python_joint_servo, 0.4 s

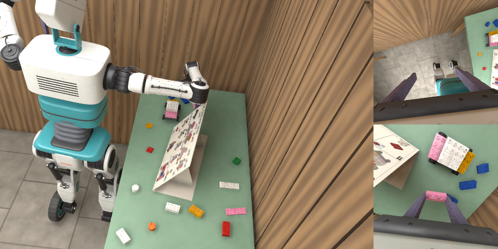R joints 55 85 -74 101 -109 71 -91, 388 -536 840, 8 -20 -98, 93 37 0, 63. L joints 112 35 -60 119 -51 115 -82, 272 138 1195, 0 0 -100, 0 -100 0, 128. Torso joints 385. Base. Camera -1019 -597 2182, 68 5 -74, 18 -98 11
right.servo_j([0.966, 1.486, -1.299, 1.768, -1.911, 1.248, -1.588])
right.gripper.move(0.063)
left.servo_j([1.948, 0.610, -1.052, 2.069, -0.886, 2.004, -1.439])
left.gripper.move(0.128)
torso.move(0.385)
base.move(0.000, 0.000, 0.000)

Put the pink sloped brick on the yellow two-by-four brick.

right.servo_j([0.962, 1.494, -1.277, 1.909, -1.915, 1.201, -1.992])
right.gripper.move(0.053)
left.servo_j([1.947, 0.610, -1.052, 2.069, -0.887, 2.004, -1.439])
